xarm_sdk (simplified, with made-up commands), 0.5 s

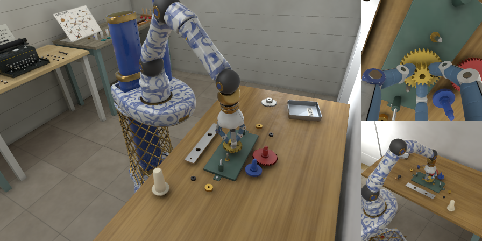R 544 20 904, 1 11 -99, 93 37 5, 22, tips 0 -19 146, 17 10 146, -17 9 146. Base. Camera 1027 -524 1504, -68 46 -57, 60 79 -8
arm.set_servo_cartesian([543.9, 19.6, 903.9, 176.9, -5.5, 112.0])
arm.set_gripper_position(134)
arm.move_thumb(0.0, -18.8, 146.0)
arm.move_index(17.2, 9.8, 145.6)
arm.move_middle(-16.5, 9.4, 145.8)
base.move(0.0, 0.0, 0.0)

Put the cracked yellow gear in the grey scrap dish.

arm.set_servo_cartesian([544.1, 21.1, 907.2, 176.9, -5.6, 112.0])
arm.set_gripper_position(45)
arm.move_thumb(0.0, -13.1, 143.9)
arm.move_index(9.3, 5.8, 142.6)
arm.move_middle(-7.5, 4.4, 141.8)
base.move(-0.1, 0.1, 0.0)
